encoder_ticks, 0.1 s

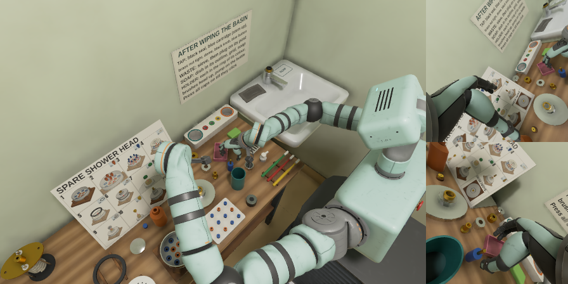R joints 88 12 -59 87 72 -105 97, 524 138 106, 0 0 -100, 94 33 0, 51, tips 12 7 104, 20 71 106, 6 71 105. L joints 73 99 -33 99 130 -90 33, 520 383 314, 0 0 -100, -94 34 0, 81, tips 13 10 103, 18 -89 104, 3 -90 105. Torso joints 167. Base. Camera 135 566 968, 45 -39 -80, -69 -72 -4
3047,2190,1374,3034,2862,848,3156,51,12,7,104,20,71,106,6,71,105,2879,3171,1677,3173,3522,1028,2418,81,13,10,103,18,-89,104,3,-90,105,167,0,0,2048

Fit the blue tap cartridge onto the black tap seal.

3041,2189,1370,3034,2854,855,3154,50,12,10,104,20,70,106,6,69,105,2880,3171,1677,3173,3522,1027,2418,81,13,10,103,18,-89,104,3,-90,105,167,0,0,2048
